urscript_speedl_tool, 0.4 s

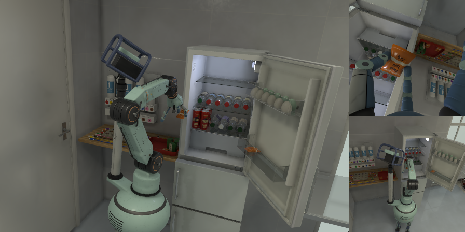R 59 458 1477, 29 81 51, -84 -4 54, 97, tips 0 -47 150, 97 56 127, -8 7 147. Base. Camera 925, 2 31 95, 100 -7 0

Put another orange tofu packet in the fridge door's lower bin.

speedl(in_tool([0.000, 0.000, 0.000, 0.00, 0.00, 0.00]), a=5)
rq_move(87)
set_thumb([0.000, 0.000, 0.000])
set_index([0.000, 0.000, 0.000])
set_middle([0.000, 0.000, 0.000])
set_base([-0.013, -0.007, -0.620])
